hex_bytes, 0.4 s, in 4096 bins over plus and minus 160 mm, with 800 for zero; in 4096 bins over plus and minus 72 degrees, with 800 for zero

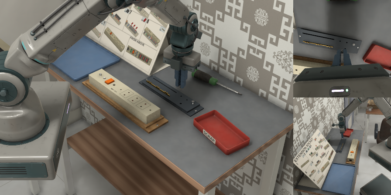R 100 870 1231, -1 100 0, 85 0 -53, 8. Base. Camera 951, -1 60 80, 100 1 0

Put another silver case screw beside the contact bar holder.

8788C597D802808962FFF800800800
